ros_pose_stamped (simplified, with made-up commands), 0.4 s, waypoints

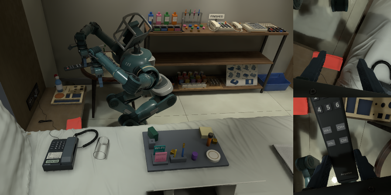R 375 -178 779, 1 0 -100, 0 -100 0, 45. L 357 170 807, -6 1 -100, 17 98 0, 60. Base. Camera 656 1332 1547, -39 -71 -59, -89 46 4
right_pose: {position: {x: 0.3751, y: -0.1777, z: 0.7789}, orientation: {x: -1.000, y: 0.001, z: -0.003, w: 0.001}}
right_gripper: {position: 0.0447}
left_pose: {position: {x: 0.3572, y: 0.1702, z: 0.8074}, orientation: {x: -0.087, y: -0.996, z: -0.004, w: 0.028}}
left_gripper: {position: 0.0604}
base: {forward: 0.0000, left: 0.0000, turn_left: 0.000}

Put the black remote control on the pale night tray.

right_pose: {position: {x: 0.4291, y: -0.2115, z: 0.6475}, orientation: {x: -0.997, y: 0.076, z: -0.007, w: -0.002}}
right_gripper: {position: 0.0398}
left_pose: {position: {x: 0.3573, y: 0.1702, z: 0.8073}, orientation: {x: -0.087, y: -0.996, z: -0.004, w: 0.028}}
base: {forward: 0.0001, left: 0.0001, turn_left: 0.000}
